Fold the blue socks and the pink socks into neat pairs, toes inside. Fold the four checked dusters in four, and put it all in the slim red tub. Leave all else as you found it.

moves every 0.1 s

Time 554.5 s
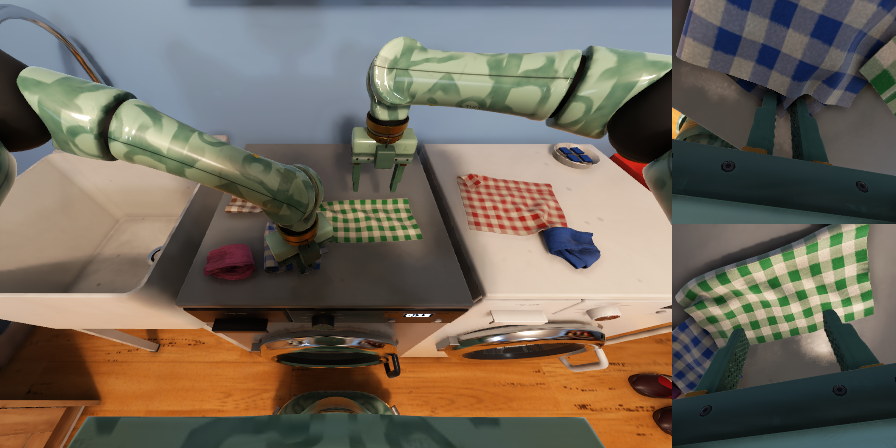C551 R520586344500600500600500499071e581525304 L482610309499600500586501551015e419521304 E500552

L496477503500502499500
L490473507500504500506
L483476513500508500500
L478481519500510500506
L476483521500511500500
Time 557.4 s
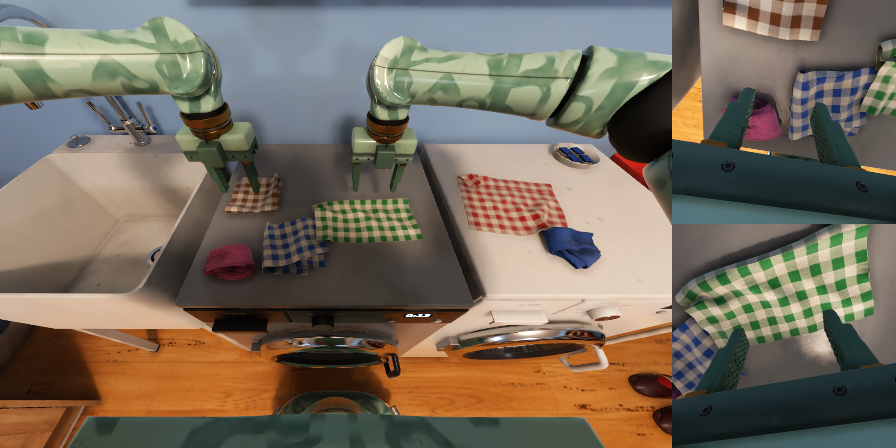C552 R520586344500600500600500499071e581525304 L449579337500600500600500499054e394515291 E500552

L512510484500505501496
L517514479500507501500
L519516476500508501492
L519517474500508501500
L520517474499508500496
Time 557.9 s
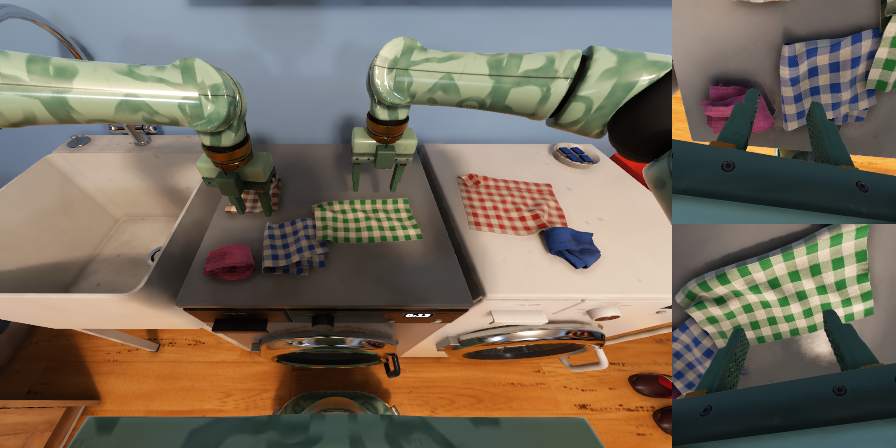C552 R520586344500600500600500499071e581525304 L458587326498600500599502486046e396517293 E500552

L520517475499508500500
L520517475500508500496
L520517474500508501500
L519518475500507501497
L518520478500506500500
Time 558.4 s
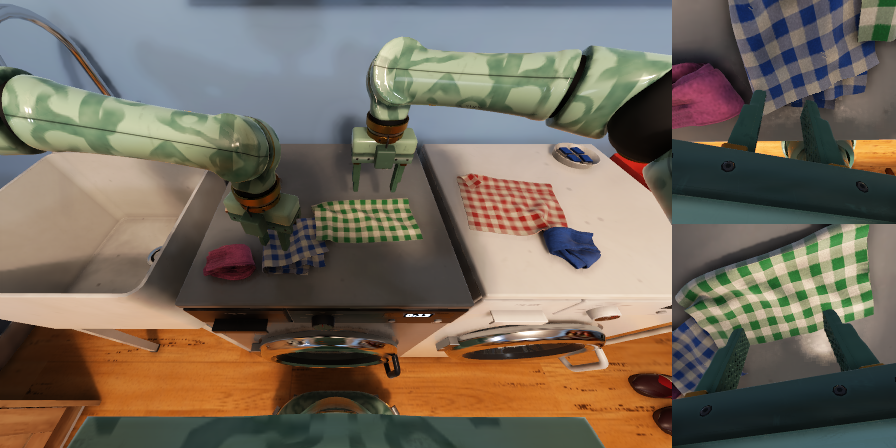C552 R520586344500600500600500499071e581525304 L468596313497600500596503472035e403521298 E500552

L515523482500505500500
L511526488
L507524494
L504516497
L501509499
